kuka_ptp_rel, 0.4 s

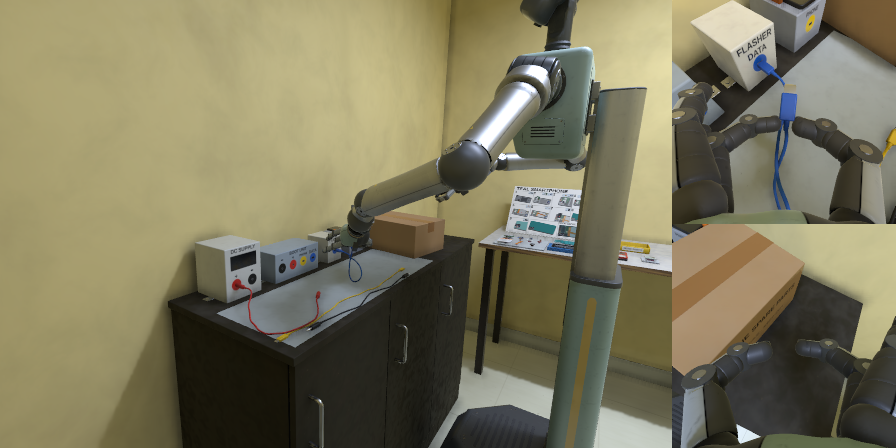R joints -28 53 6 128 -27 -29 134, 493 -302 1062, 75 25 -61, 46 -86 21, 21, tips 0 -20 129, 23 102 129, 0 18 131, -23 103 129. L joints 10 56 -33 89 -30 10 124, 563 278 953, 55 -62 -56, -78 -62 -7, 9, tips 0 17 129, 23 -77 145, 0 -10 132, -23 -87 141. Torso joints 924. Base. Camera -95 1273 1270, 58 -79 -20, -81 -59 1

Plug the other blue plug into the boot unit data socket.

R: PTP_REL {A1 0.07, A2 0.00, A3 -0.05, A4 -0.03, A5 -0.03, A6 -0.01, A7 0.02}
R: GRIP(21.6)
L: PTP_REL {A1 -5.86, A2 -0.32, A3 4.58, A4 7.20, A5 6.20, A6 -16.62, A7 10.75}
L: GRIP(0.0)
L: SET_ring({ring_x 0.0, ring_y 7.0, ring_z 3.3})
